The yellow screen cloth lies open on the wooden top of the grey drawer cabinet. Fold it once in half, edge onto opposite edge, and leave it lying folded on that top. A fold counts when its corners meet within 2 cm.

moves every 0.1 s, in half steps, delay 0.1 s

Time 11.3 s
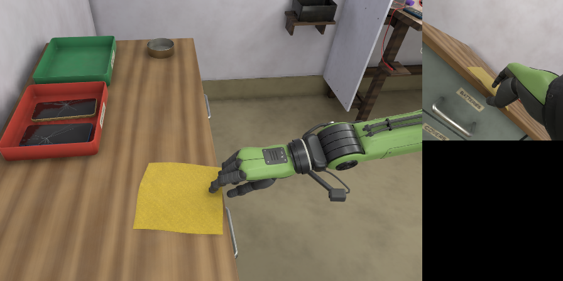C544 R515627346442581507419444480011t515535625i515579625m506543574r490540566e633584358

Rt500501500i500494500m500501500r501500500
Ri500491500m500500501r500500501
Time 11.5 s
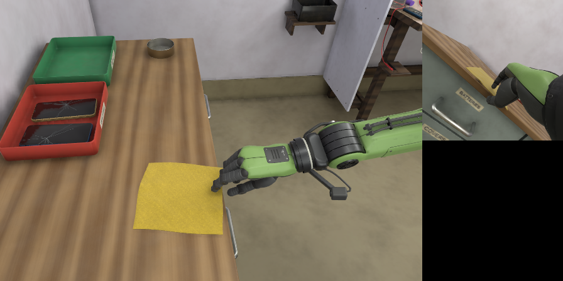C544 R516627346441581507420444480000t516542622i516569624m506543573r490540565e634584358

Ri499492501m500500501r500500501
Ri500490501
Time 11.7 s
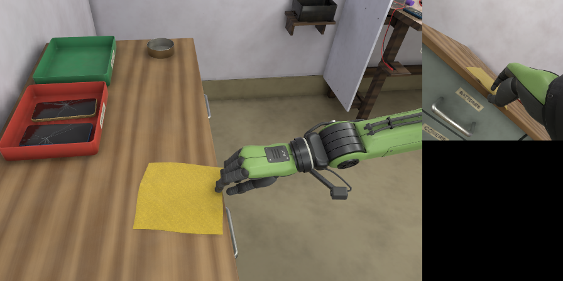C544 R516627346441581507420444480002t515537624i515565625m506544574r490540566e634584358

Rt500503499i500494499
Rt502519494i503485494m500500498r500500498
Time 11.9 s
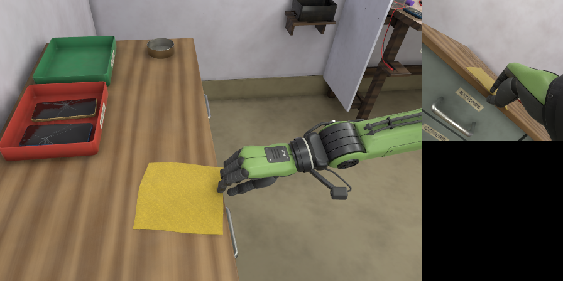C544 R516626346441581507420444480001t515537624i515562626m506544574r490540566e634584358

R498500500t501516495i502487495
R496498499t500502499i501495499m500500499r500500499
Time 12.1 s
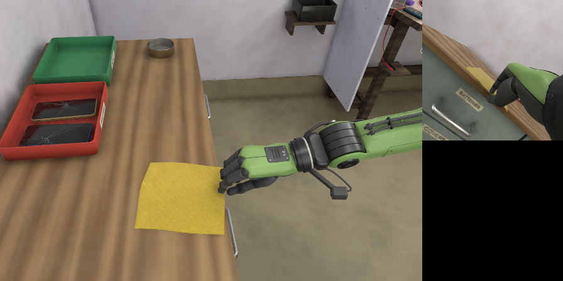C544 R516626346441581507420443480000t516545622i516558624m506544573r490540565e633584358

R499498498t499490502i499502501m500500501r500500501
R502498499t499489502
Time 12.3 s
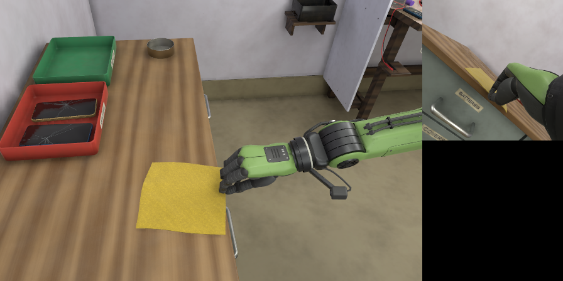C544 R515626346441581507420444480000t516542623i516557624m506544573r490540565e633584358

R504500501t500485502i499509502
R506500501t500494501i499505501
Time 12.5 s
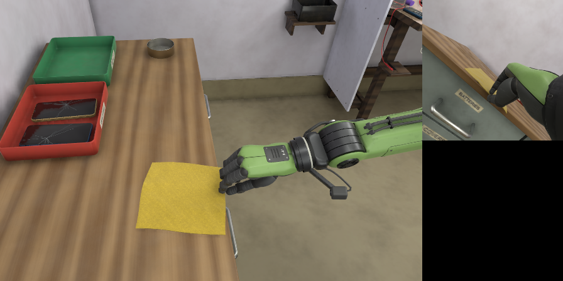C544 R516626346442581507420444480003t515534624i516560625m506544574r490540566e634584358

R506500501t500493500i499507500
R504500501t500499500i500501500
